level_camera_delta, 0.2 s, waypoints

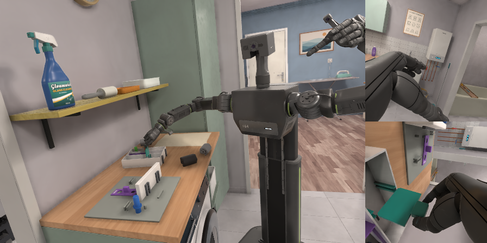R -268 397 1180, -76 64 8, -10 0 -100, 13, tips 13 20 105, 13 54 105, 6 37 58, -9 34 51, -18 34 46. L 346 -22 545, -91 40 -12, 2 34 94, 81, tips 13 10 103, 18 -89 104, 3 -89 105, -11 -90 102, -24 -88 86. Base. Camera 521, -3 23 97, 99 12 0

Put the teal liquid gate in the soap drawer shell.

R500505501502505500487t500505499i501495499m500500500r500500500l500500500 L500500500 B500500500
